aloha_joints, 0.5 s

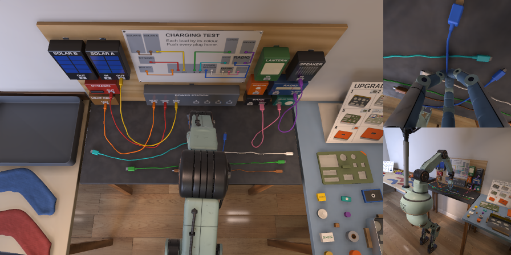R joints -3 43 94 0 34 93, 516 26 792, 0 0 -100, 1 -100 0, 0, tips 0 -7 149, 8 4 148, -2 7 145. Torso joints 263. Base. Camera 178 31 1877, 35 2 -94, 9 -100 1
[-0.046, 0.759, 1.634, -0.009, 0.598, 1.614, 0.00, 0.000, -0.007, 0.149, 0.008, 0.004, 0.148, -0.002, 0.007, 0.145, 0.263, 0.000, 0.000, 0.000]

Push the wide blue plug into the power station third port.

[-0.046, 0.748, 1.637, -0.009, 0.605, 1.615, 0.22, 0.000, -0.023, 0.146, 0.020, 0.012, 0.146, -0.021, 0.011, 0.147, 0.263, 0.000, 0.000, 0.000]
